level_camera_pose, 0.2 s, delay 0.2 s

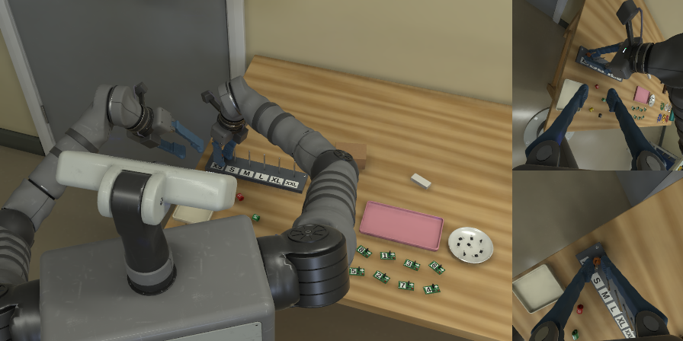R -110 1344 1240, -18 97 14, 62 0 78, 14. L -179 1199 1137, 55 80 25, 84 -53 -14, 38. Camera 1375, -1 75 66, 100 2 0
R472836560482597514562500578014 L455800534555580525584447486038

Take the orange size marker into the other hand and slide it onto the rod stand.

R473836560482597514562500578029
